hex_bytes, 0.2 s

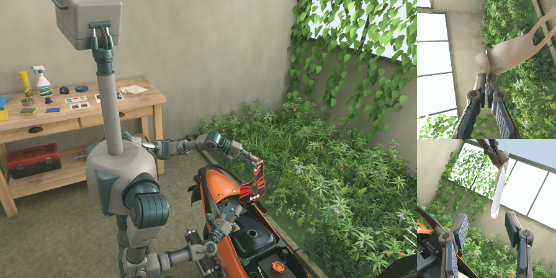R 154 938 975, 54 -40 74, 57 -47 -67, 56. L 246 770 1122, 92 35 -21, -34 94 7, 1. Base. Camera 1332, 2 51 86, 100 -4 0

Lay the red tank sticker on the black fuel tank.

7FC8027FE8008008006B1800800800800800800FEB800800800
